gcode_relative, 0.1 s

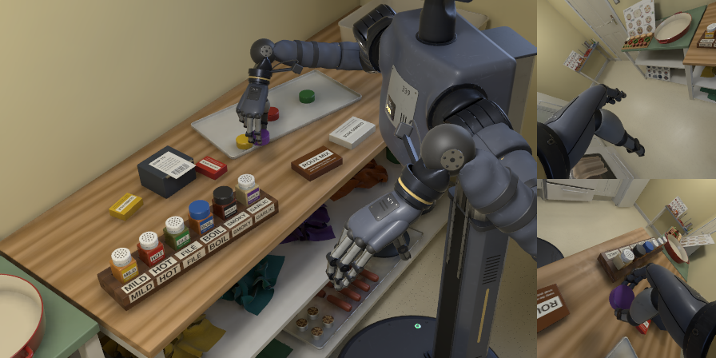R 330 -422 147, 0 0 -100, 60 80 0, 44, tips 15 16 124, 24 75 125, 6 76 125, -10 43 56, -22 42 51. L 373 440 463, 0 0 -100, -100 0 0, 96, tips 15 12 123, 21 -106 124, 4 -106 125, -13 -107 122, -28 -104 102. Base. Camera 692 1162 1238, -18 -77 -61, -96 28 -6

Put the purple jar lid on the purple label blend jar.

T1 G91 G1 X10.6 Y17.8 Z0.7 A0.1 B0.0 C9.1 S29.0
